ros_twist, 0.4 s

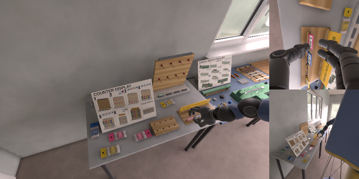R 569 -464 859, 50 12 -86, 83 24 51, 19, tips 0 -22 177, 15 20 178, -15 20 178. Base. Camera 134 -16 1596, 71 -5 -70, -8 -100 -1

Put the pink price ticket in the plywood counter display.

twist: {linear: {x: 0.000, y: 0.000, z: -0.017}, angular: {x: 0.05, y: -0.02, z: -0.05}}
gripper: {position: 0.019}
thumb: {thumb_x: 0.000, thumb_y: 0.000, thumb_z: 0.000}
index: {index_x: 0.000, index_y: 0.000, index_z: 0.000}
middle: {middle_x: 0.000, middle_y: 0.000, middle_z: 0.000}
cmd_vel: {linear: {x: 0.000, y: 0.000}, angular: {z: -0.002}}
